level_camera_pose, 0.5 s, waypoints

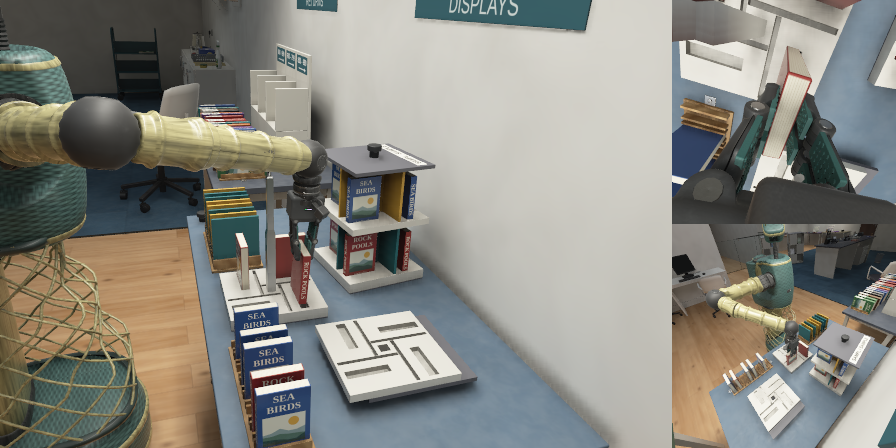R -62 553 1138, -5 100 1, 95 5 31, 20. Base. Camera 725, 1 39 92, 100 -4 0
R484638534495600501595505531020 B500500500

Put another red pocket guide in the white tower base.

R486640534495600501595505531000
